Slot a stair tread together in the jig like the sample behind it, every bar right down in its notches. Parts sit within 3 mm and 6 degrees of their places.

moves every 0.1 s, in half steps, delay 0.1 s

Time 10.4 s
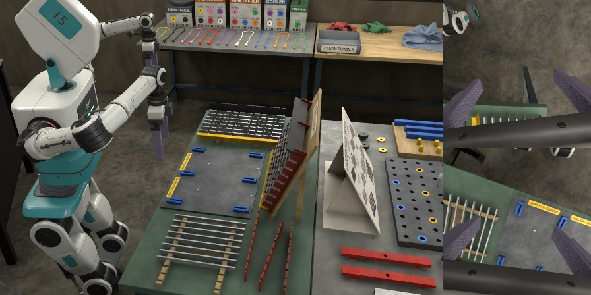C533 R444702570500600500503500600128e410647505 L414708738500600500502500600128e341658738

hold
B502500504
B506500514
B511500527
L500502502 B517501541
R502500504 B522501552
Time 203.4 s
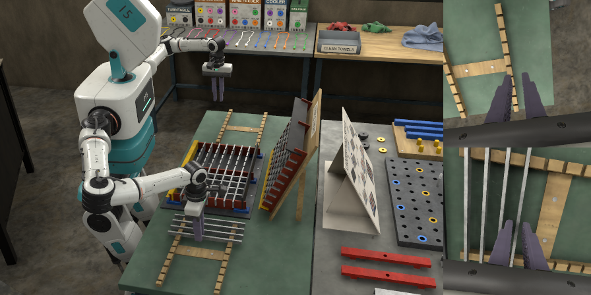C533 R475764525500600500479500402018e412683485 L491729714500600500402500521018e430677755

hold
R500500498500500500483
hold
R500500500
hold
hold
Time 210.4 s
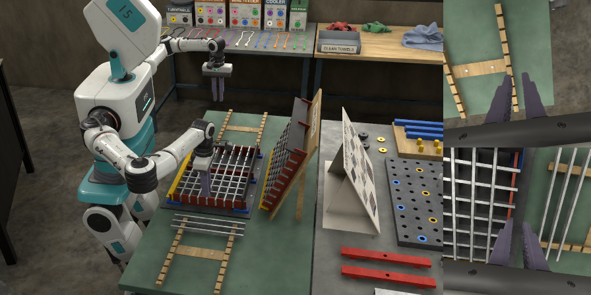C533 R480746559500600500479500402018e438678497 L491729714500600500402500521018e430677755

R486512401500500500500
R488528409
R492540432
R496544462
R499534486
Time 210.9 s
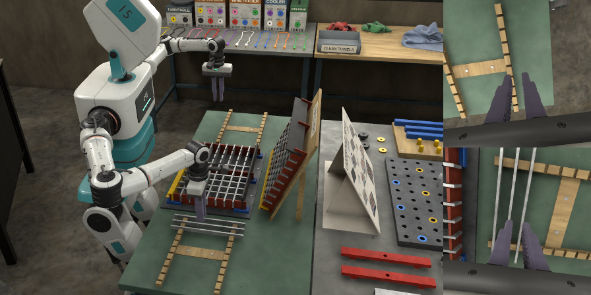C533 R477752534500600500479500402018e418680487 L491729714500600500402500521018e430677755

hold
hold
hold
R500500500
R500502500
R500518500
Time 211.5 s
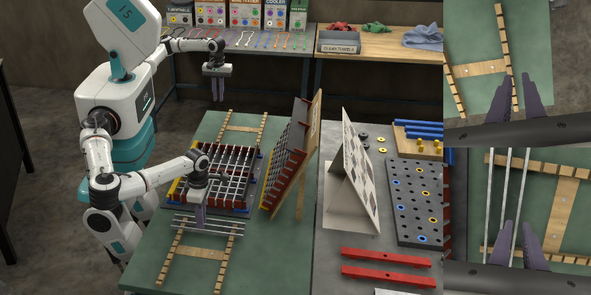C533 R476756532500600500479500402018e417681486 L491729714500600500402500521018e430677755

R500534502e506500502
R500538502e508504503
R500530500500502500500
R500518498
hold
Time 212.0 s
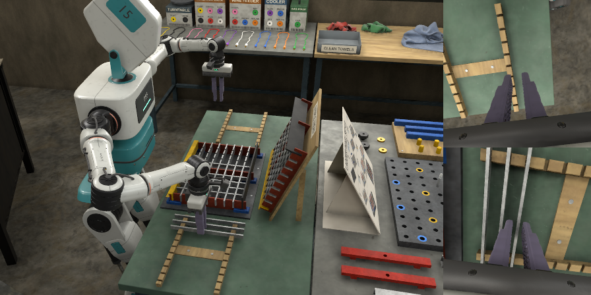C533 R476764532500600500478500402018e418683487 L491729714500600500402500521018e430678755

hold
R498500502500500500483
hold
R500500500
hold
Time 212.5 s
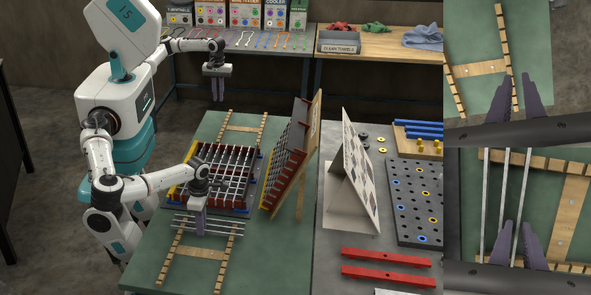C533 R476764532500600500478500402005e418683487 L491729714500600500402500521018e430678755

hold
hold
R500496500
R500476500
R500452500500500500500
R502432506
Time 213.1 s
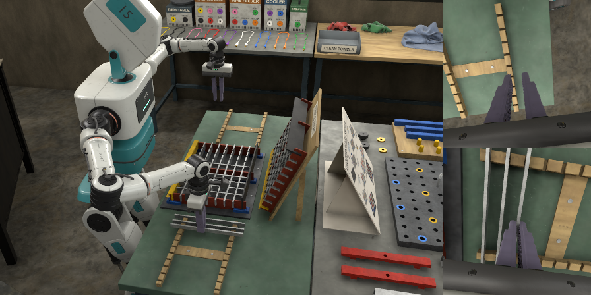C533 R476759532500600500478500402004e417682486 L491729714500600500402500521018e430678755

R503420516
R507424544
R511438573
R512464593e574482533
R515486603e581488541
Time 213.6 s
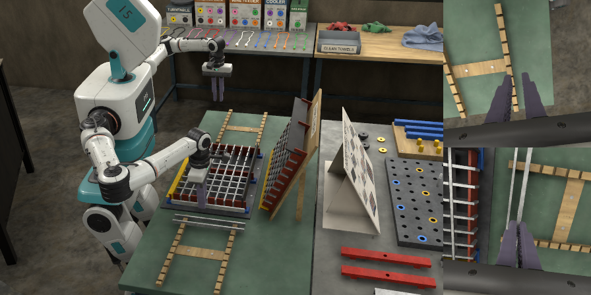C533 R478742547500600499478499402004e429676491 L491729714500600500402500521018e430677755

R515498607e583494551
R515502607e582494559
R517500607
R515498607
R515500607
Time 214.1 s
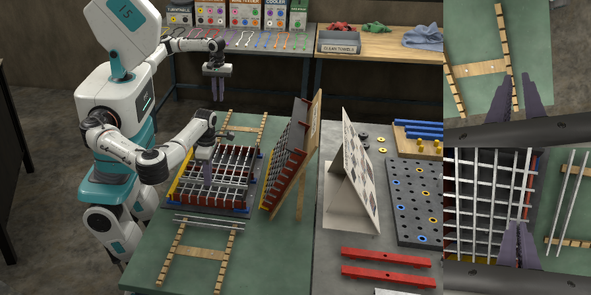C533 R482742576499600499478499402004e451675509 L491729714500600500402500521018e430677755

R515500607
R515498607
R517498607
R517498605
R515500605
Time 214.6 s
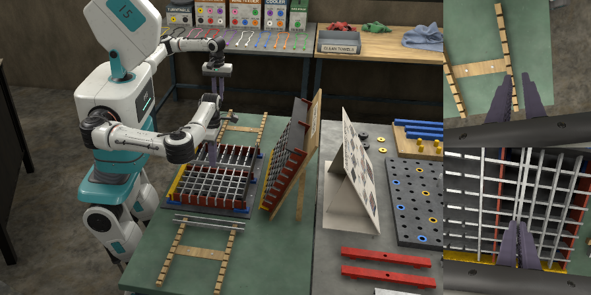C533 R486742603499600499478499402004e464675529 L491729714500600500402500521018e430677755

R515502603
R514506593
R511512569
R507516544
R503512520
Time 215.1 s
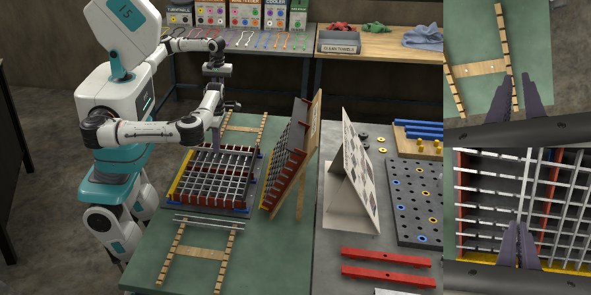C533 R489744628500600499478499402004e471676556 L491729714500600500402500521018e430677755

hold
hold
hold
R500504500500498498500
R500510500
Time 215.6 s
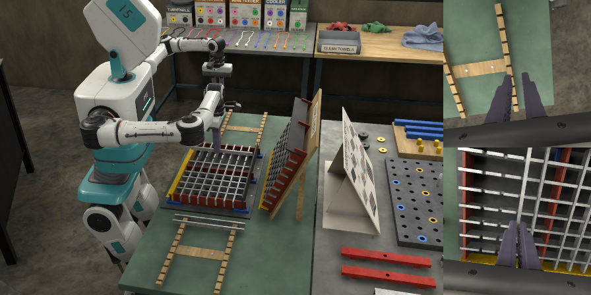C533 R490745629500600500478500402004e471677556 L491729714500600500402500521018e430677755

R502520500
R502526500
R502526500
R500524498
R500522500
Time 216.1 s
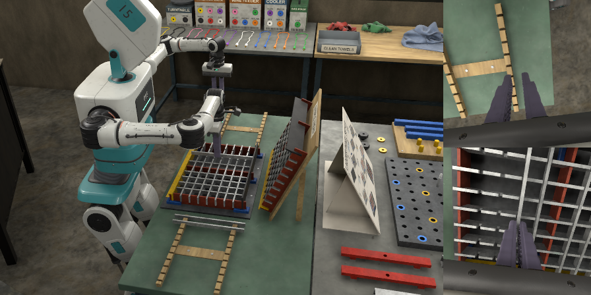C533 R490751629500600500479500402004e471679556 L491729714500600500402500521018e430677755

R502520500
R502520500
R500520498
R500512500
hold
